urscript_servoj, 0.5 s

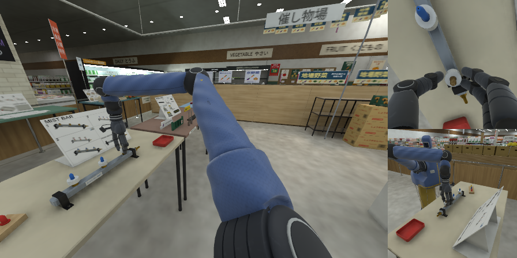R joints 127 43 -124 87 -84 26 139, 828 -407 88, 1 0 -100, 98 -19 1, 38, tips 0 -31 176, 15 29 178, -15 30 178. Torso joints 461. Camera 108 -83 467, 52 -78 -35, -83 -56 0
servoj([2.2170, 0.7423, -2.1600, 1.5265, -1.4656, 0.4544, 2.4344])
rq_move(192)
set_thumb([0.000, -0.031, 0.176])
set_index([0.015, 0.029, 0.178])
set_middle([-0.015, 0.030, 0.178])
set_torso([0.461])

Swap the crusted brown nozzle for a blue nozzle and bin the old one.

servoj([2.2375, 0.7329, -2.1989, 1.5297, -1.4412, 0.4757, 2.3988])
rq_move(205)
set_thumb([0.000, -0.027, 0.177])
set_index([0.015, 0.025, 0.179])
set_middle([-0.015, 0.026, 0.178])
